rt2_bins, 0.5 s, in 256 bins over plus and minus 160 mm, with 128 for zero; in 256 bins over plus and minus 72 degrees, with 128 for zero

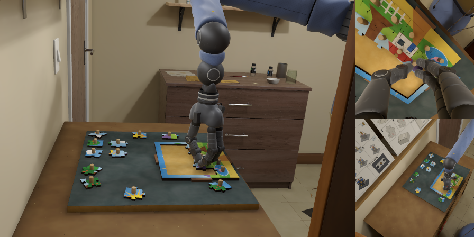R 591 -62 52, 0 0 -100, -65 76 0, 4, tips 0 -15 177, 15 12 178, -15 10 177. Base. Camera 784 990 510, -10 -95 -30, -99 8 7

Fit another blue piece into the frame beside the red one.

0 128 128 129 128 128 128 228 128 121 128 128 136 129 128 134 128 128 128 128
